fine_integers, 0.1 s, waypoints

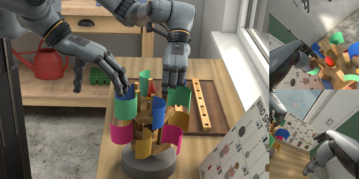R 466 -295 379, 22 1 -98, 97 6 22, 96, tips 17 -13 122, 29 106 123, 6 107 125, -18 107 121. L 561 -62 274, -1 -11 -99, -27 96 -11, 0, tips 16 -37 123, 24 -58 125, 6 -45 63, -14 -42 56. Base. Camera 828 -1047 812, -31 83 -47, 93 36 2
46572,-29457,37927,20403,21716,2384,9600,1685,-1275,12192,2906,10599,12348,560,10703,12460,-1797,10682,12107,56120,-6161,27370,4309,-30821,1733,0,1596,-3736,12324,2450,-5823,12493,560,-4473,6333,-1353,-4248,5604,0,0,0

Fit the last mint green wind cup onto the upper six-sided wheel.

46599,-29401,37883,20402,21715,2382,9600,1682,-1267,12195,2905,10593,12350,560,10697,12462,-1797,10676,12109,56123,-6111,26677,4278,-30822,1735,0,2150,-5478,11699,2353,-4049,11669,560,-4478,6329,-1331,-4158,5660,0,4,-4
